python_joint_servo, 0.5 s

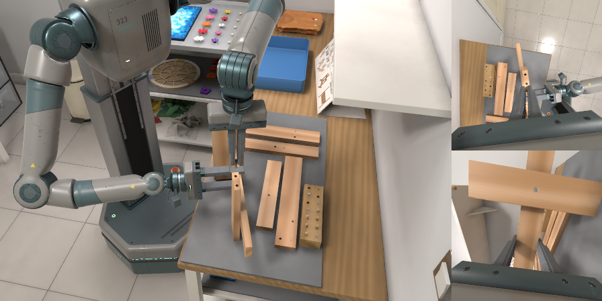R joints 15 38 -49 112 -14 -3 -40, 583 -40 931, 66 75 0, 0 0 -100, 50. L joints 110 -5 -109 66 -63 80 24, 641 -125 1117, 0 0 -100, -66 -75 0, 6. Torso joints 770. Base. Camera 1085 -628 1818, -49 51 -71, 73 68 -1
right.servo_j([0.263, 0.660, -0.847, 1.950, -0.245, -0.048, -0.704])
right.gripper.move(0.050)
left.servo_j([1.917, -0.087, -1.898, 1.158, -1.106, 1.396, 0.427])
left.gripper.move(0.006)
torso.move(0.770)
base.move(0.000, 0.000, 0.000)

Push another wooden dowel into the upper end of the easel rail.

right.servo_j([0.264, 0.660, -0.847, 1.950, -0.244, -0.049, -0.703])
right.gripper.move(0.040)
left.servo_j([1.893, -0.089, -1.911, 1.165, -1.123, 1.372, 0.433])
left.gripper.move(0.000)
